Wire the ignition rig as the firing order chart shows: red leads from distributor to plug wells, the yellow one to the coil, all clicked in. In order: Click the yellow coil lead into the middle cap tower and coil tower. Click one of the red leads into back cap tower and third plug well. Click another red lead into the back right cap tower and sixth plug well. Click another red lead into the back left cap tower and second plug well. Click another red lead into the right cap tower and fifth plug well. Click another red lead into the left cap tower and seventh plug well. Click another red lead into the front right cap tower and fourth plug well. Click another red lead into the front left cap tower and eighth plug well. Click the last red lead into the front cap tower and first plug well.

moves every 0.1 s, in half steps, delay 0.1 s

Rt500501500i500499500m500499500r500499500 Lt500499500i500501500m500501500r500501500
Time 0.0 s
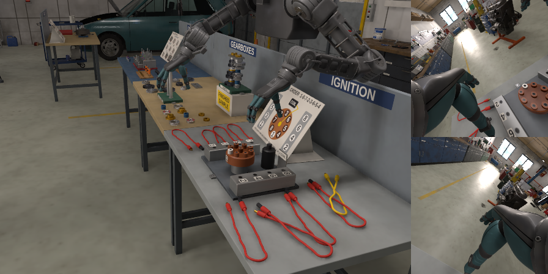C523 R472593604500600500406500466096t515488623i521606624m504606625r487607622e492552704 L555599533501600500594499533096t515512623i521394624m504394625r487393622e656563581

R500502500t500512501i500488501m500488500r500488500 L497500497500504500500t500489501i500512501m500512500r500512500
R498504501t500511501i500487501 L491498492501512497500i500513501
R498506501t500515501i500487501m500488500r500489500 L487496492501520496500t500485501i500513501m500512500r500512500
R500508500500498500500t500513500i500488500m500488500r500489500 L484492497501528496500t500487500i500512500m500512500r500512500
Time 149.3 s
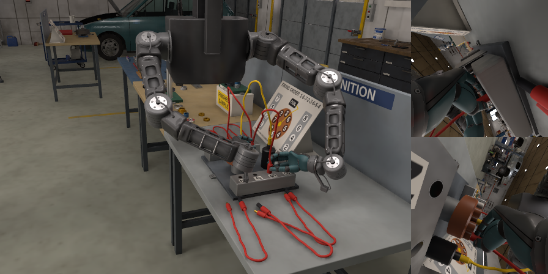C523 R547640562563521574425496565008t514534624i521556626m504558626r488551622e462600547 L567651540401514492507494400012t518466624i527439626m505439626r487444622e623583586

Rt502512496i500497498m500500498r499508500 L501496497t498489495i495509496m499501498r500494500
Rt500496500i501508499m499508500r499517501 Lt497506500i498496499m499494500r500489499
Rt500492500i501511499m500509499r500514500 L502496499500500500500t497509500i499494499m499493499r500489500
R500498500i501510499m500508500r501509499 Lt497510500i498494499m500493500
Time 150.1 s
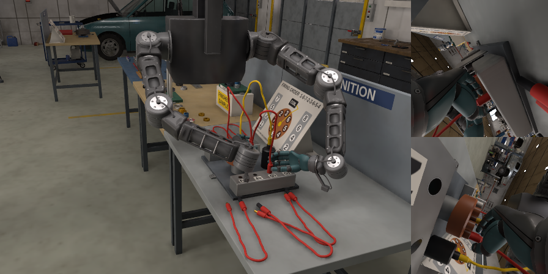C523 R548639561563520575424496565026t515526624i521567625m504566624r488567621e462600547 L567651540401515492507493400029t515475624i521431625m504431625r487432622e623583586

R495500497 L504500501
R489496491m500505501 L511498503
R484492484m500505501 L521494501
R475486475501502502500 L534490500
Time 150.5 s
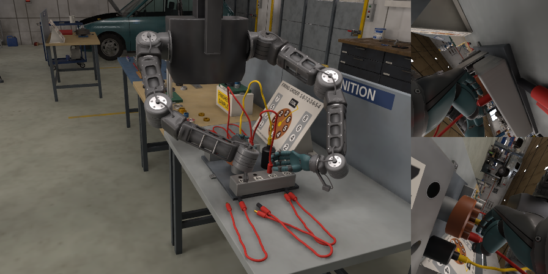C523 R546638560563520575424495565027t515526624i521567625m504570625r488567621e461599546 L569650540401514492507493400028t515475624i521431625m504432625r487432622e624583587

R470480468499506504500m500500501 L545486496501498497500
R465474463500512513500m500497500 L548482493506494494500
R462468466498520520500m500496499 L545476490510490491500
R460466467500526525500m500497499 L540470487511486488500e522468510
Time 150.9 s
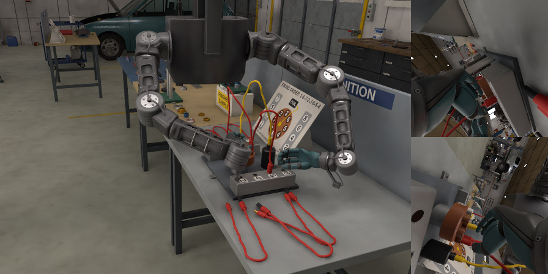C523 R539632552568528568432489573026t515526624i521567625m504568625r488568621e452597543 L580646538403520488512497401028t515475624i521431625m504432625r487432622e626580589

R458468468500528527500 L535464484512484486500e525464511
R460472469500528527500 L530460482512484486500
R462472468500530527500 L525456481512482486500
R463474470500530527500 L519454481513482487500
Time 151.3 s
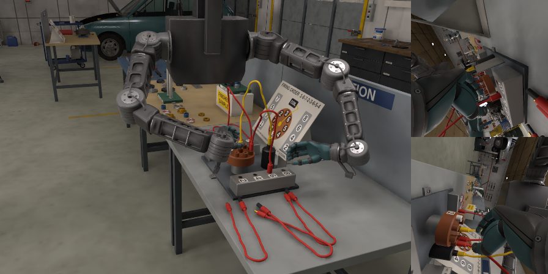C523 R532628546573540555449479584026t515526624i521567625m504567625r488568621e436593541 L585639535407529480522503402028t515475624i521431625m504432625r487432622e631573592

R461476471501530529500 L515454480513480487500
R462478473503528528500e439466499 L512454477513480487500
R463478472502528527500 L510450478515480487500
R463478472502528527500 L507448477515478489500
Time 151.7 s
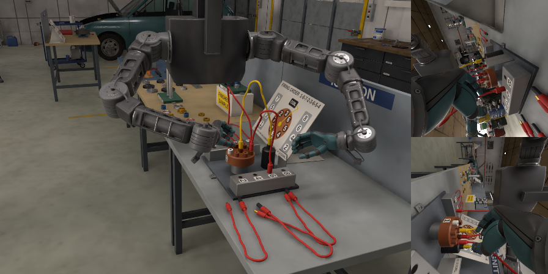C523 R523623539573556538476469592026t515526624i521567625m504567625r488568621e423586541 L588629530414542470537511408028t515475624i521431625m504432625r487432622e636566596

R463478472502530527500 L503448478515478489500
R463480472505530528500 L501448479515476489500
R463482472505530528500 L500444475517476488500
R463482472505528528500 L500442473517474488500
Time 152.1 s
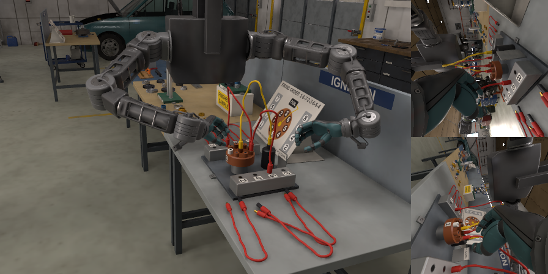C523 R517620533569568526499465594026t515526624i521567625m504567625r488568621e413580542 L589620525422551463551516416028t515475624i521431625m504432625r487432622e639560601

R463482472504528526500 L496442474517474488500
R463484472505528528500e475482506 L494442475517472488500e510462518
R463484472505530528500e465468509 L493440473520470489500
R463486470505530528500 L491438471520470489500
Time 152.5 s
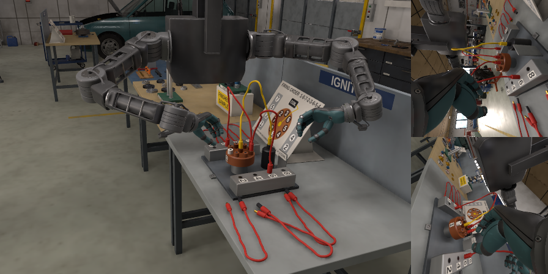C523 R509617527558580516524464590026t515526624i521567625m504567625r488568621e405575544 L588608519435562456568521430028t515475624i521431625m504432625r487432622e641553604

R460484469507528527500 L489438472522468489500
R461488471509526527500 L487438473522468489500
R463488472508526525500 L487438473522468491500
R463490472506526525500 L485440473522468491500
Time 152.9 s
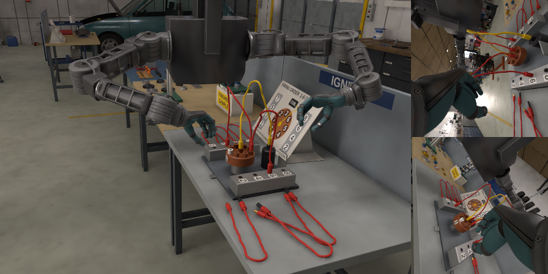C523 R501615521545589510547467581026t515526624i521567625m504567625r488568621e400569546 L587596514450574454583525450028t515475624i521431625m504432625r487432622e641546606

R463492472506524525500 L483442474523468493500e494456500
R464494474508522525500 L483444474523468493500e491454499
R466496473509520522500 L485444473523468493500
R467498475509518522500 L483448474523468493500
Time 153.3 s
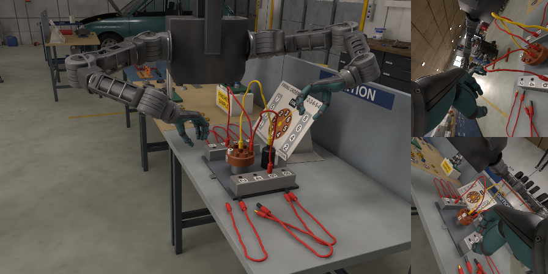C523 R493614515531595509565472571026t515526624i521567625m504567625r488568621e397564547 L584585508465583457593526475028t515475624i521431625m504432625r487432622e640538606

R467496475507518523500 L480450477523468494500
R467498475507516523500 L480450477525468494500
R467500477509516520500 L480452477525468494500
R467504477508514518500 L480454477525468494500
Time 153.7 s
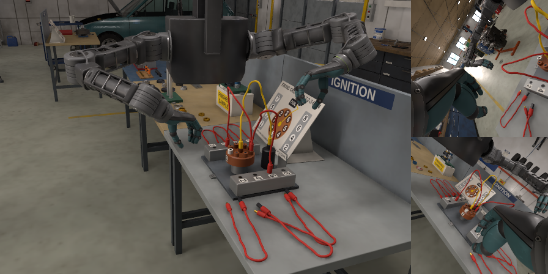C523 R486614511517598512576479561026t515526624i521567625m504567625r488568621e397562547 L580575504477591466597524500028t515475624i521431625m504432625r487432622e636529603

R467504477508514518500 L481458481525468494500
R470506478509512520500 L479460482526470496500e473462482
R470508480509510520500 L479464482526470496500e472468478
R471512482508510518500 L478468484528470495500e469468476
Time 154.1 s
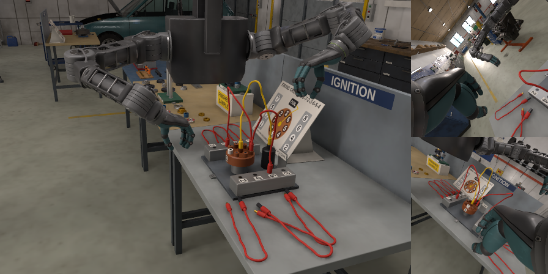C523 R479615506505598517584487553026t515526624i521567625m504567625r488568621e398560546 L576567501486597480595519525028t515475624i521431625m504432625r487432622e630521599

R469514483507510516500 L477470487528470495500e468468479
R470518485507508516500 L475476489528470497500e470476478
R472520484507506516500 L479482492528472497500e470478478
R473524488507504516500 L478488497526474496500
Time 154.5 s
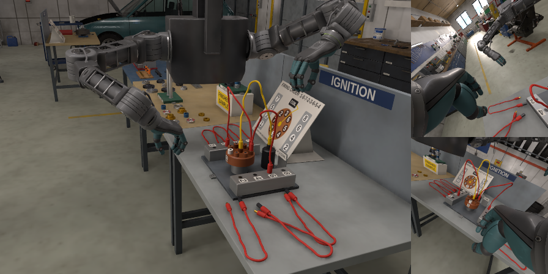C523 R472619503495597522588494548026t515526624i521567625m504567625r488568621e399560545 L572562499491600498588509547028t515475624i521431625m504432625r487432622e624515594

R475528489505504515500 L479494501524476496500
R477532495504504511500 L479506507518482498500
R480532498 L481514513513488500500
R487522500501500504500 L487512511
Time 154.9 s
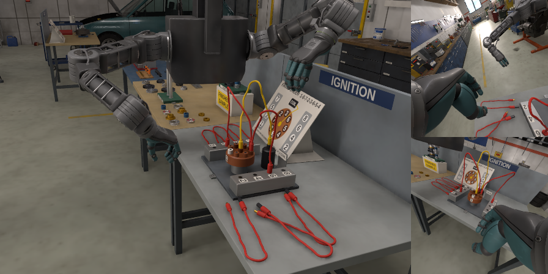C523 R467624502488596525589500545026t515526624i521567625m504567625r488568621e400561544 L568563501492599510581501558028t515475624i521431625m504432625r487432622e620512593

L495506504502498499500
L500500500
R499500498
hold
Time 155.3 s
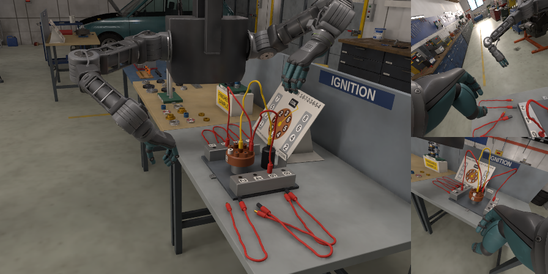C523 R467626502487596525589500545026t515526624i521567625m504567625r488568621e401561544 L567563501492599511581500559028t515475624i521431625m504432625r487432622e620511593

R500500500 B500500502
B500502511
B499504525
B499507541
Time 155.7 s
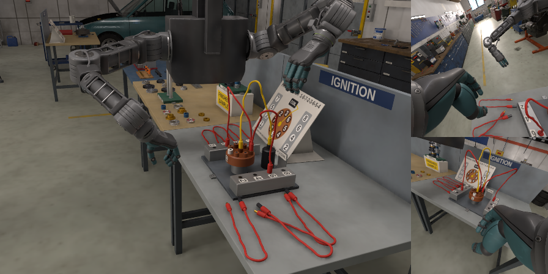C523 R471625501486596525588500548026t515526624i521567625m504567625r488568621e404561541 L571563503492599511579500561028t515475624i521431625m504432625r487432622e621511597

B499510555
B500512566
B500513573
B500513577
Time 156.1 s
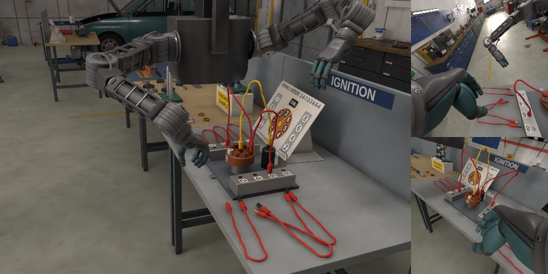C523 R499626498482596522578500563026t515526624i521567625m504567625r488568621e426561527 L598563518490599509567500574028t515475624i521431625m504432625r487432622e631511619

B501513578
B502512575
B502511568
B502510558
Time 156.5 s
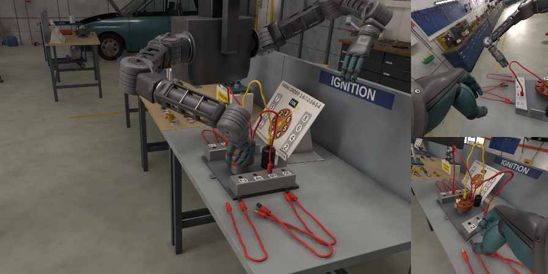C523 R537626502477596518561500579026t515526624i521567625m504567625r488568621e456561514 L628563544488599506548500588028t515475624i521431625m504432625r487432622e636511647

B502508545
B502505531
B501502515
hold
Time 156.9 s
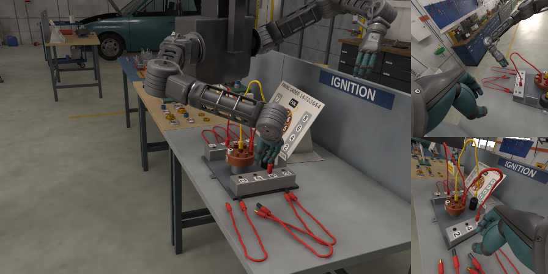C523 R549626505476596516555500583026t515526624i521567625m504567625r488568621e470561509 L636563553488599505541500591028t515475624i521431625m504432625r487432622e637511659

hold
hold
hold
hold
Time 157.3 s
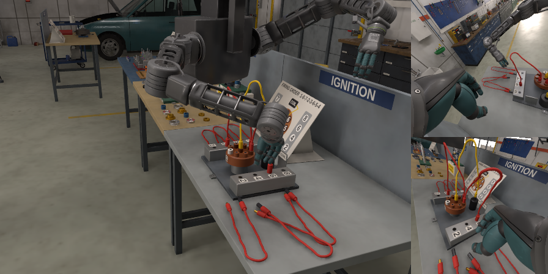C523 R548626505476596516555500583026t515526624i521567625m504567625r488568621e470561509 L636563553488599506541500591028t515475624i521431625m504432625r487432622e637511659

hold
hold
R500506500e500506500 L500506500e500506500
R500520500e500520500 L500520500e500520500
R500536500e500536500 L500536500e500536500
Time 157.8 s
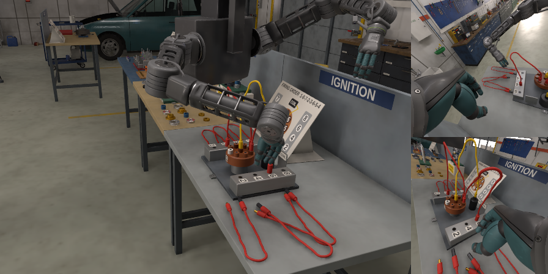C523 R548627505476596516555500583026t515526624i521567625m504567625r488568621e470563509 L636565553488599506541500591028t515475624i521431625m504432625r487432622e637513659

R500550500e500546500 L500550500e502546499
R500556500e502548499 L500556500e503548501
R500550500e500546500 L500550500e503546501
R500544500e500544500 L500544500e500542500
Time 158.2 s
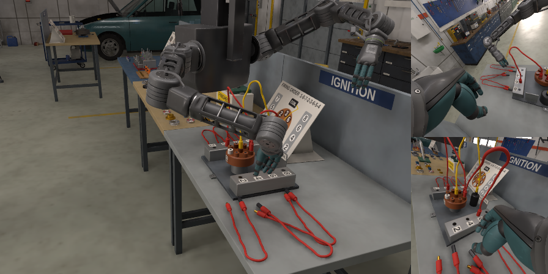C523 R548638505476596516556500583026t515526624i521567625m504567625r488568621e470572509 L636575553488599506541500591028t515475624i521431625m504432625r487432622e638522659

R500542500e500542500 L500542500e500542500
R500542500e500542500 L500542500e500542500
R500540500e500540500 L500540500e500542500
R500538500e498540501 L500538500e498540501
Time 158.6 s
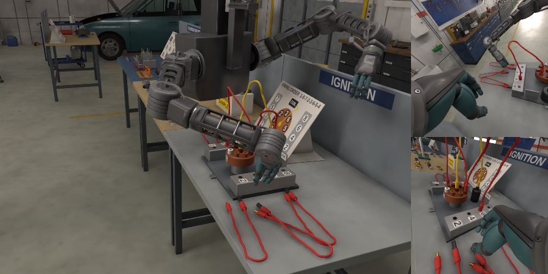C523 R548646505476596516555500583026t515526624i521567625m504567625r488568621e470581509 L636584553488599506541500591028t515475624i521431625m504432625r487432622e638531659

R500534500e497540499 L500534500e498540501
R500520500e497530499 L500520500e498530501
L500506500
hold
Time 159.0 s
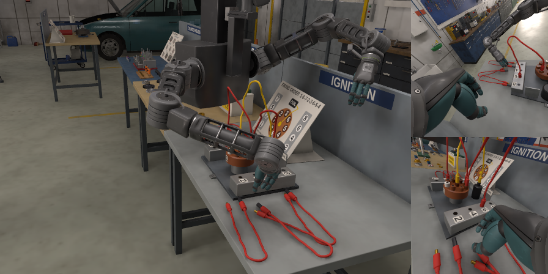C523 R548651505476596516555500583026t515526624i521567625m504567625r488568621e470586509 L636588553488599506541500591028t515475624i521431625m504432625r487432622e637537659

hold
hold
hold
R506512481 L497506499
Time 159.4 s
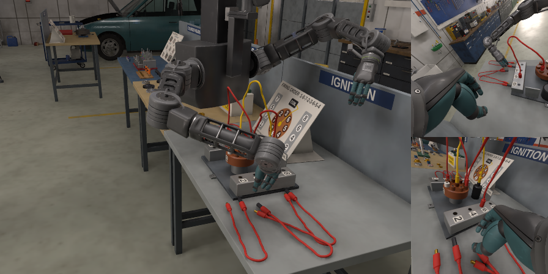C523 R548651505476596516555500583026t515526624i521567625m504567625r488568621e470586509 L636588553488599506541500591028t515475624i521431625m504432625r487432622e637537659

R512522460497500499500 L497514497
R519534443 L495524497
R519540437500498500500 L495528497
R514542445 L496530499
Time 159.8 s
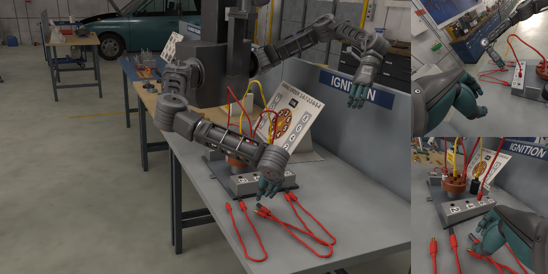C523 R552657495476596515555500583026t515526624i521567625m504567625r488568621e479590510 L635592553488599506541500591028t515475624i521431625m504432625r487432622e638538659

R508538461 L497524499
R502524480500500500500 L496516501
hold
hold
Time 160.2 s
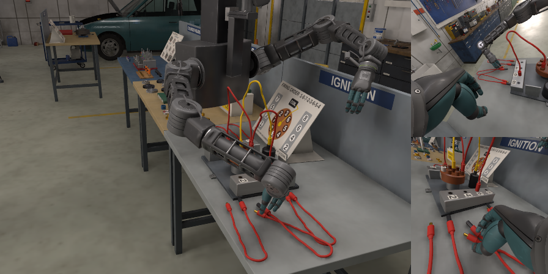C523 R553662490476596516555500584026t515526624i521567625m504567625r488568621e486593511 L634596553488599506541500591028t515475624i521431625m504432625r487432622e638539659

hold
hold
R498514501501498502500
R496526501501496504500
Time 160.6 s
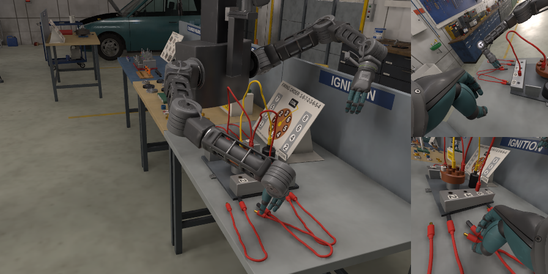C523 R552662489476596516555500584026t515526624i521567625m504567625r488568621e486593511 L634596553488599506541500591028t515475624i521431625m504432625r487432622e638538659

R498530507503496503500
R502522514
R506516519
R507514523m500501501
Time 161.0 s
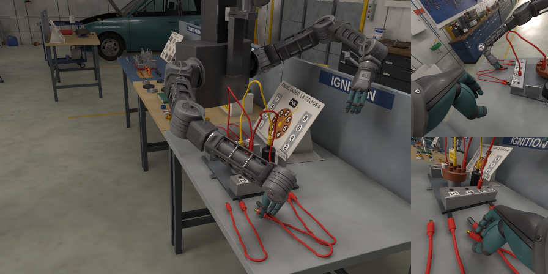C523 R553666491475595517553499585025t515526624i521567625m504564624r488565620e488595511 L634596552488599506541500591028t515475624i521431625m504432625r487432622e638538659

R501518516
R494522508m500505502r499504502
R490524503m499506503r499506503
R491522505m499507503
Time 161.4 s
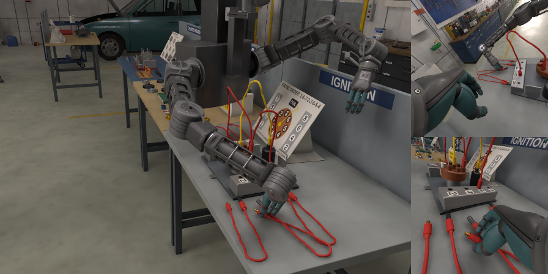C523 R553668492476595517553499585024t515526624i521567625m504564624r488566620e487596512 L635596552488599506541500591028t515475624i521431625m504432625r487432622e638538659

R492520507499498504500m499507503r499505502
Rr499505502
Rm500508503
Rm500508503
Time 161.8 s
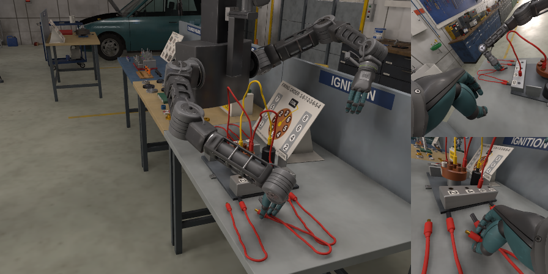C523 R553668492476596517553499585024t515526624i521567625m504564624r488567621e487596512 L635596552488599505541500591028t515475624i521431625m504432625r487432622e638539659

Rr499504502
Rt500505500i500496500m500498502r500497501
R494522508m500497501r500496501
Rt500505500i500496500m500496500
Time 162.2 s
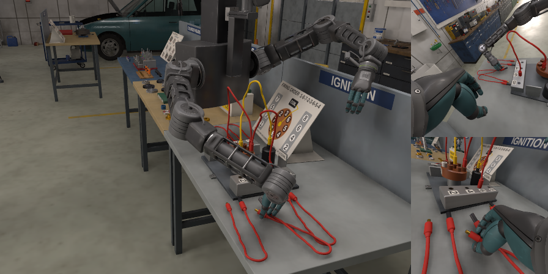C523 R553668492476596517553498585018t515530624i521564625m504561625r488565621e488596512 L635596552488599506541500591028t515475624i521431625m504432625r487432622e638539659

R491522505t500504500i500496500m500496500r499501501
R487520500t500504500i500496500m500497501
R483520493t500504500i500496500m500497501
R479520488t500504500i500496500m500502501r499502501
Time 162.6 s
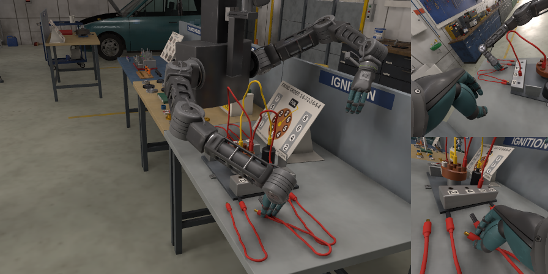C523 R553668492476596517552498585009t515534624i521560625m504558625r488566621e488596512 L635596553488599506541500591028t515475624i521431625m504432625r487432622e638539659

R478520484t500505500i500496500r499502501
R478520484i500501500r499501501
Rt500505500r499501501
Rt500505500r499500500
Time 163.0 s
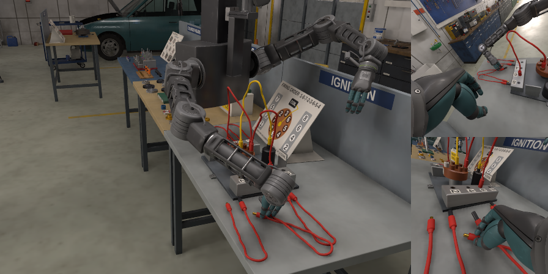C523 R552668490476596517552497585006t515539624i521559625m504561626r488573622e489596512 L635596553488599506541500591028t515475624i521431625m504432625r487432622e638538659

Rr499500500
Rt500505500r499500500
Rt500504498i500498499m500496498r499500500
Rt500507497i499495499m500495498
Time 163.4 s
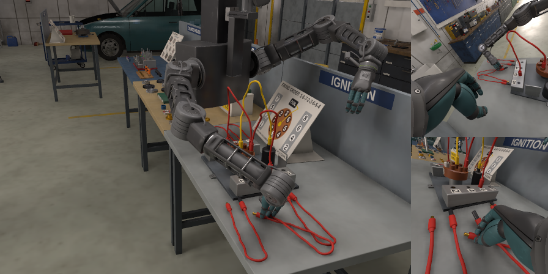C523 R552668489476596517552498585004t515543625i521561625m504562626r488575621e489596512 L635596552488599506541500591028t515475624i521431625m504432625r487432622e638539659

Rr499500501
R489514499497492505500t500501499i500498500m500497499r499498501
R489510499497484505500t500491500i500503500m500502499r499495501
R492508501497478503500t500484500i500507500m500504499r500493501
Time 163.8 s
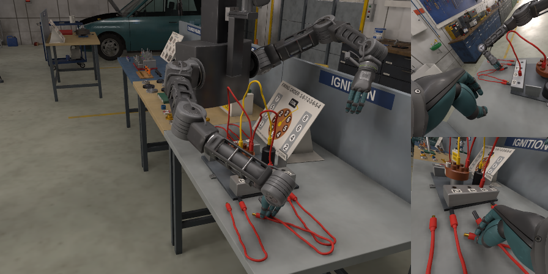C523 R552668489475596516548498588004t515542624i521559625m504562626r488574621e490596512 L635596552488599506541500591028t515475624i521431625m504432625r487432622e638539659

R492504501497476503500t500484500i500508500m500505499r500493501
R494500500497476503500t500490500i500507500r500494501
R496498501497478503500i500503500r500495501
R495506504499484503500i500500501
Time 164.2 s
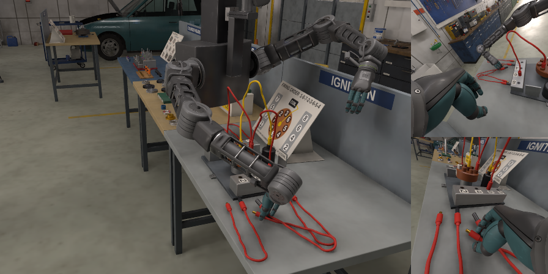C523 R551667489473596510532499595026t515527624i521568625m504567625r487567622e494595513 L635596553488599506541500591028t515475624i521431625m504432625r487432622e638539659

R495516510i500499500r500497500
R495520516r500499500
R494524521m500502502
R492526515r500502501
